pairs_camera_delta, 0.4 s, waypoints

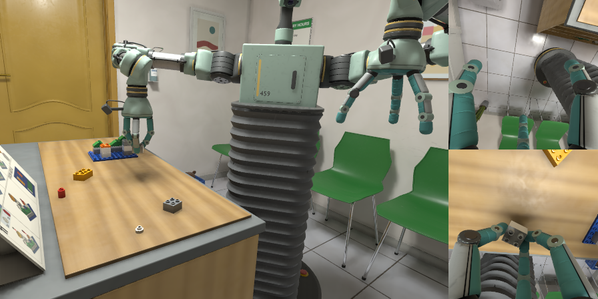R -266 -11 814, -5 97 23, -20 -24 95, 20, tips 0 -37 147, 7 6 144, -6 6 145. L 322 -59 527, -5 97 24, -97 -11 21, 142, tips 0 82 147, 71 -41 147, -71 -41 147. Base. Camera 298, 6 -97 -23

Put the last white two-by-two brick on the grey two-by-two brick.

R: position x=-79 y=-47 z=+137 rotation rx=+1.2 ry=-16.7 rz=-3.8 grip=-15 thumb thumb_x=+0 thumb_y=+12 thumb_z=-3 index index_x=-8 index_y=-6 index_z=-5 middle middle_x=+8 middle_y=-9 middle_z=-6 | L: position x=+0 y=+0 z=+0 | base forward=+0 left=+0 turn_left=+0.0
